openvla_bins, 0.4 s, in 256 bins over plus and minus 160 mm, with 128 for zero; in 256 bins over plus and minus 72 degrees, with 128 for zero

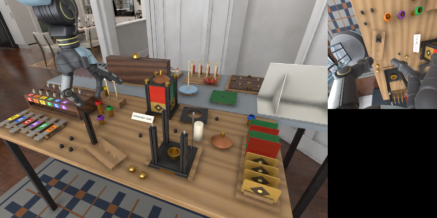R -270 -45 636, 8 82 56, 60 -49 64, 47, tips 0 -37 176, 30 124 157, 0 34 178, -30 125 157. Base. Camera 541, -4 -85 -53

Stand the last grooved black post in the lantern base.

101 142 151 129 130 129 80 128 128 128 128 128 128 128 128 128 128 128 128 128 128 128
